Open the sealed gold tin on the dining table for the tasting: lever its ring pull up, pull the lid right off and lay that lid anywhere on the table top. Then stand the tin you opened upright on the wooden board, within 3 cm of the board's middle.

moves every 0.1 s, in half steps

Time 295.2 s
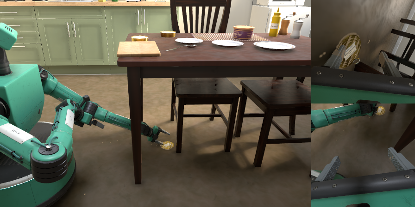C525 R417654521535571561587500450110e415616396 L517740614583552519551415512078e385677609

hold
hold
hold
hold
hold
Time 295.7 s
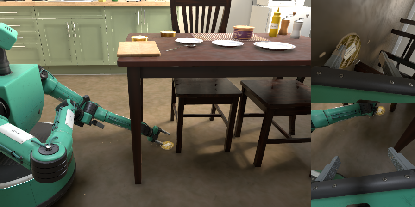C525 R417654521535571561587500450110e415616396 L517740614583552519551415512078e385677609

hold
hold
hold
hold
hold
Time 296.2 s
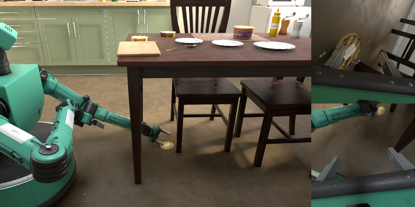C525 R417654521535571561587500450110e415616396 L517740614583552519551415512078e385677609

hold
hold
hold
hold
hold
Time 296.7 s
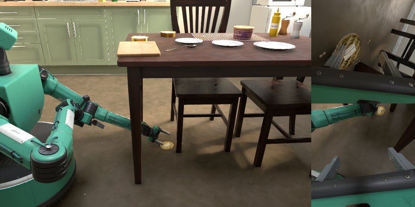C525 R417654521535571561587500450110e415616396 L517740614583552519551415512078e385677609

hold
hold
hold
hold
hold
